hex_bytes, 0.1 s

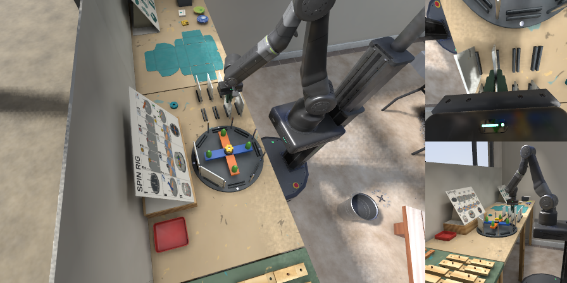R 99 818 687, 0 100 0, -97 0 -24, 4. Base. Camera 917, 2 88 47, 100 -2 0

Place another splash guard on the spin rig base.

8008037C5800800800FF7800800800
